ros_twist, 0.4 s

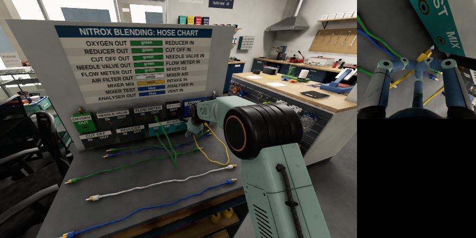R 656 -89 61, 46 -7 -89, 31 -92 24, 1, tips 0 -8 134, 7 3 128, -4 9 135. Base. Head -17 32. Camera 69 183 562, 81 -25 -53, -30 -95 0

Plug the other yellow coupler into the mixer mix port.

twist: {linear: {x: 0.025, y: 0.000, z: 0.003}, angular: {x: 0.00, y: 0.07, z: -0.10}}
gripper: {position: 0.002}
thumb: {thumb_x: 0.000, thumb_y: 0.000, thumb_z: 0.000}
index: {index_x: 0.000, index_y: 0.000, index_z: 0.000}
middle: {middle_x: 0.000, middle_y: 0.000, middle_z: 0.000}
cmd_vel: {linear: {x: 0.000, y: 0.000}, angular: {z: 0.000}}
head: {pan: 0.00, tilt: 0.00}
